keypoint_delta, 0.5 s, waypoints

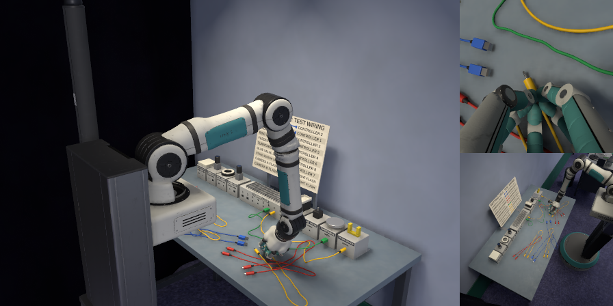R 146 911 1418, -25 79 56, 33 62 -71, 4, tips 0 -9 146, 11 -4 146, 8 7 145, -8 7 146, -11 -4 146. Base. Camera 1748, 0 34 94, 100 0 0

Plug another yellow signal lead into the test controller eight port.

R497491505502502497499497503t500504498i491503495m493495496r507495495l509503494 B500500500
